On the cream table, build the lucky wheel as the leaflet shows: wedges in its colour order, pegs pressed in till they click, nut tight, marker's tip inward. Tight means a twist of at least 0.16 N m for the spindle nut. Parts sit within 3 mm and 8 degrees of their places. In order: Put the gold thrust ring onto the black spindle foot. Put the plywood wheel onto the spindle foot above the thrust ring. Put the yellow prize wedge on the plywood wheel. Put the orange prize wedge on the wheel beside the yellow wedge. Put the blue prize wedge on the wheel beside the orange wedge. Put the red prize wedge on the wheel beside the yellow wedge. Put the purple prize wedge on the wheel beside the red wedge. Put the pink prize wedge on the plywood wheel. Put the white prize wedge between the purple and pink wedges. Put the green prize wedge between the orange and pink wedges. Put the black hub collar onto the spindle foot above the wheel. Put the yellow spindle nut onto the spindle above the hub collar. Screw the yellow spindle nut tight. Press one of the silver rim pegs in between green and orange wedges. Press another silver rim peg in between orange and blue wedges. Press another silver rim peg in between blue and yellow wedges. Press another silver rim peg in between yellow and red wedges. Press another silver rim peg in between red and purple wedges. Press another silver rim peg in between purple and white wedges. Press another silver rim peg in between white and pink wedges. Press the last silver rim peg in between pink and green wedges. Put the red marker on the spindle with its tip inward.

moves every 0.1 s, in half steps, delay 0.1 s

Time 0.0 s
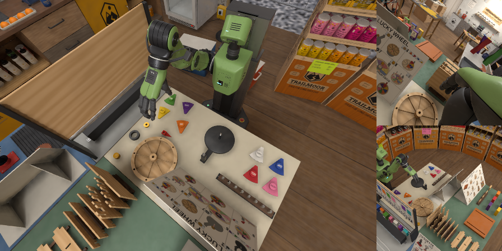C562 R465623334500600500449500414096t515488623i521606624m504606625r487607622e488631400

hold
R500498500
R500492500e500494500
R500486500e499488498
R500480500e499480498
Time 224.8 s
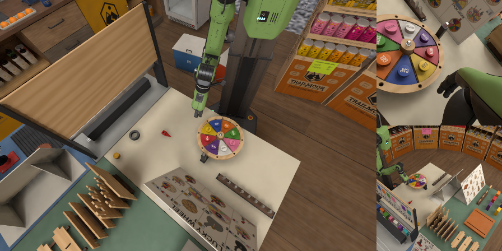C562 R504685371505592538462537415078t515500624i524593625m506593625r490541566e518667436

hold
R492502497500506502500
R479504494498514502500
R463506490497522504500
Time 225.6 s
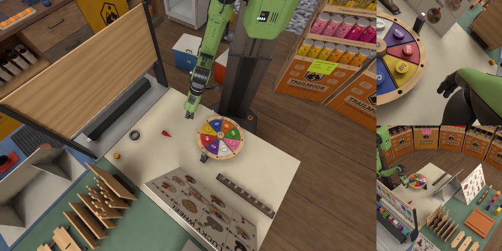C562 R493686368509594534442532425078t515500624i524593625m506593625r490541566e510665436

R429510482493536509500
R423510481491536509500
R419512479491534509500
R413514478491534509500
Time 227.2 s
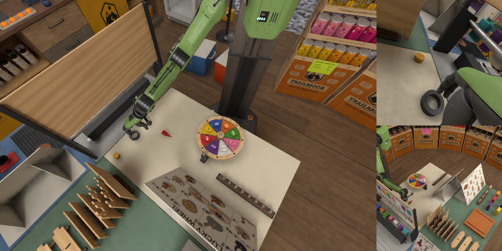C562 R415700347502600502402503479078t515500624i524593625m506593625r490541566e477644414

R475504495496498502500
R490500497498498502500
R496498500
hold
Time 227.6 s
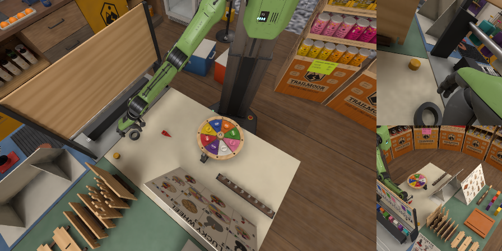C562 R408701345500600500403500477078t515500624i524593625m506593625r490541566e476640410

hold
R502510500500498500500t500505500i500496500m500496500
R502522498500496500500t500506500i500495500m500495500
R504530498500494500500i500495500m500495500
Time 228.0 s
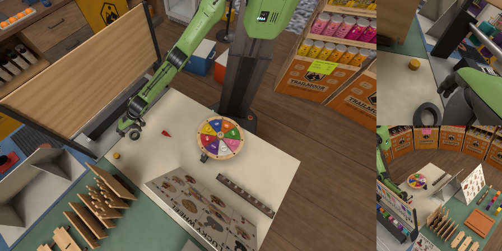C562 R408701345500600500403500476076t515501624i523592625m506593625r490541566e476640410

R502530500500492500500t500505500i500495500m500495500
R502524500500494500500t500505500i500495500m500495500
R500516500498496500500t500505500i500495500m500495500
R500508500t500505500i500495500m500495500
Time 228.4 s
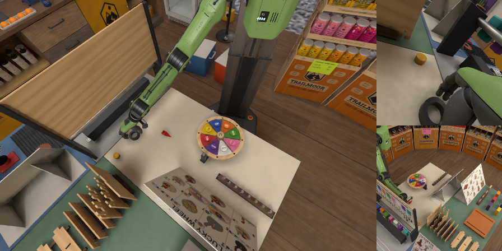C562 R408708345500600500404500472062t515508624i523585625m506586625r490541566e477640408

Rt500504500i500495500m500495500
R500500500t500504500i500495500m500495500
Rt500499500i500495500m500495500
Rt500503500i500499500m500499500
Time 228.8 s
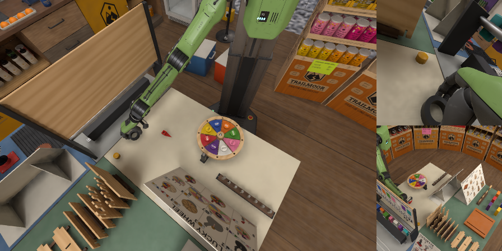C562 R408709345500600500404500471052t515512624i524579625m506580625r490541566e477640408

Rt501508500i500499500m500499500r500500498
Rt501514499i500497500m500498499r500500497
R500498500m500496499r500500497
R500486500500502500500t500512499i499493499m500493499r500500497
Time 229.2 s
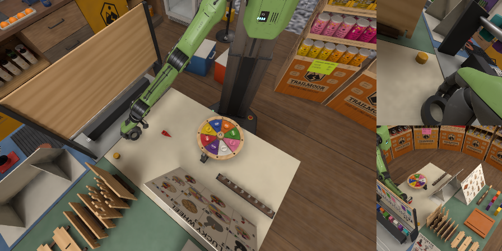C562 R408709345500600500404500471050t515514624i524580626m506580625r490541564e477640408

R504472500i499492499m500492499r500500497
R526468501502500502500r500500497
R551472502502494502500r500500497
R575478501500488502500
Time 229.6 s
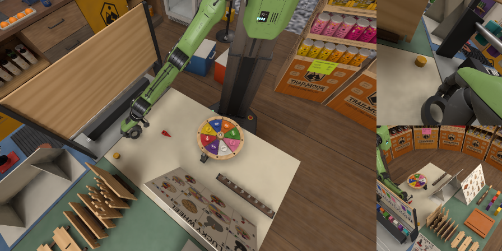C562 R412703345499600500404499471050t515514625i524578625m506579625r490541560e477642412

R591484499500482502500t501513498i499494499r500501497
R598486498502476502500
R602486498502474500500
R604488498502472500500m500494499r500501499
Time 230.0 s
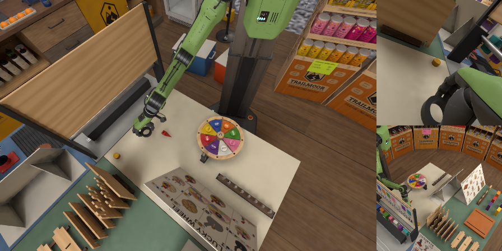C562 R431699345497600501409497458050t515514624i524578625m506579625r490542557e482650423

R604486498500472500500
R606486497500470498500
R606486497502468498500
R606488497502468498500
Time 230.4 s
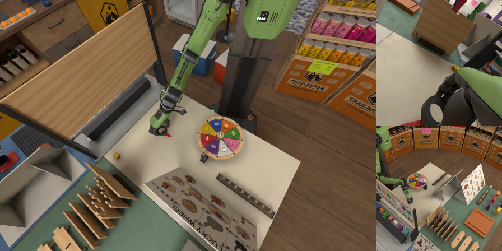C562 R453696345496600500421497439050t515514624i524579625m506579625r490542556e490657431

R604488496500468498500
R604486496500468498500
R606484497502466498500
R607486499502466498500
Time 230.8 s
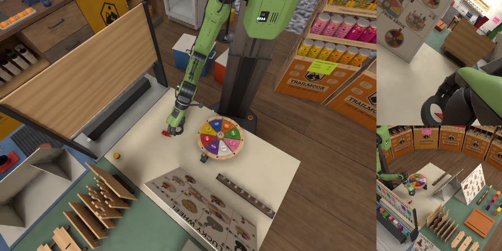C562 R475692345497600500438498422050t515514624i524579625m506579625r490542556e501662435

R605486500500466498500
R603486500500466498500
R598484498502466498500
R586486498502470498500
